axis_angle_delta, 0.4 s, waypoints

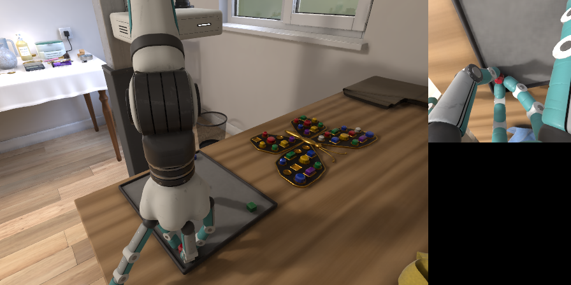R 674 -271 21, 0 0 -100, 91 41 0, 12, tips 0 -13 147, 109 -35 133, 8 11 147, -8 12 147, -108 -35 133. Camera 931 -385 385, -70 50 -52, 59 81 -2

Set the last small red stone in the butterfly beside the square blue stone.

position: -0.1 0.7 2.1; gripper: 0.0; thumb: 0.0 0.3 -0.1; index: -0.2 0.0 0.0; middle: -0.1 -0.2 -0.1; ring: 0.2 -0.2 -0.1; little: 0.1 0.0 0.0
